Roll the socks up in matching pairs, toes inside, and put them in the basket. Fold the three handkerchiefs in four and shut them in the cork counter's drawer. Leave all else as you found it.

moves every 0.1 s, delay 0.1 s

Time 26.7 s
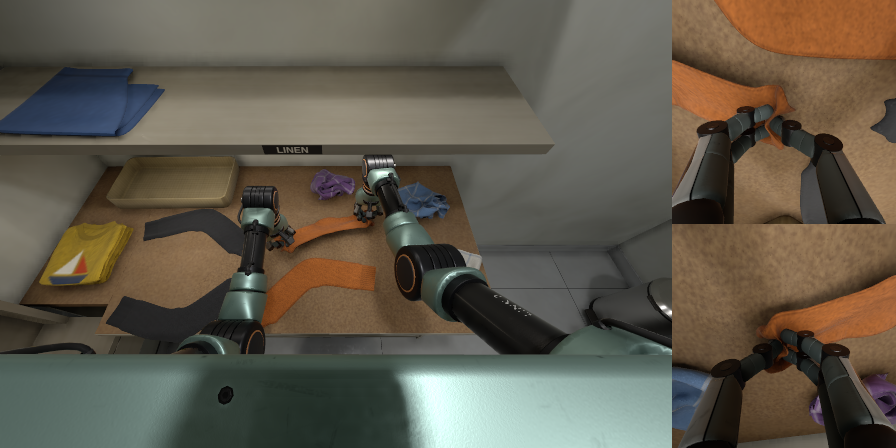C558 R524681370495600500401495510000t500491645i512504646m488503646e540608293 L455681344500600500430500428000t500493641i512481645m488480645e452627264 E500558

R492493487501499512500 L497492490
R492493487500499512500 L497492490
R491494488500498513500 L497493490
R492494488500498513500 L497493490
R492494487500499513500 L497493489
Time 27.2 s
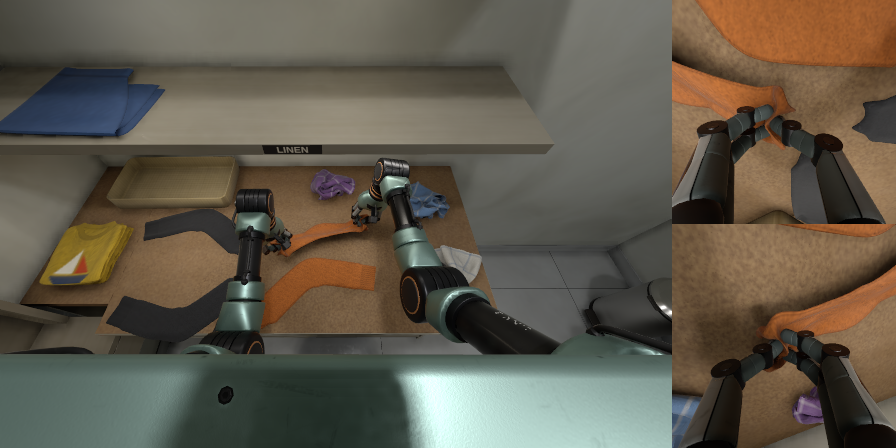C558 R519678365473596500404473507000t500491645i512504646m488503646e542616286 L453677339500600500430501428000t500493641i512481645m488480645e452628260 E500558

R492494487501499512500 L497493490
R492494486500498513500 L497493489
R491493485500498512500 L496492487
R490491483501499511500 L494491486
R490491482501499510500 L493491485
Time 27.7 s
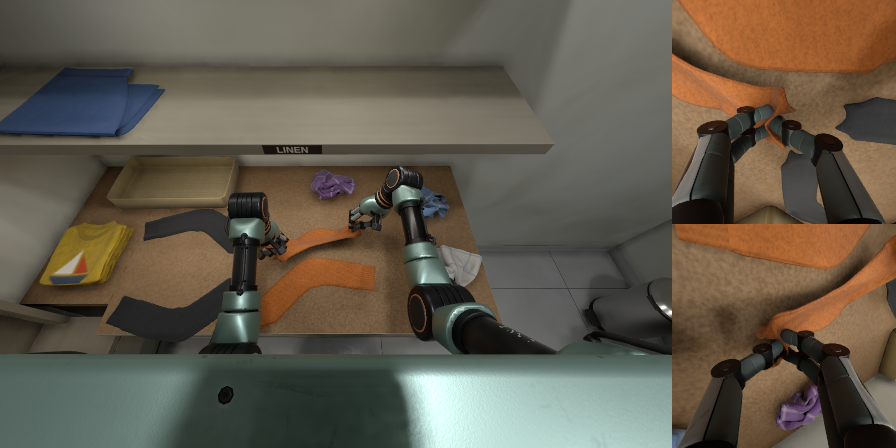C558 R514674358453588500412453505000t500491645i512504646m488503646e546621279 L451674334500600500430501428000t500493641i512481645m488480645e452630256 E500558

R490491481501498510500 L493491484
R490490481501498510500 L493491484
R490490481501498511500 L493491484
R490490482501499511500 L493491484
R491492483501499509500 L493492486
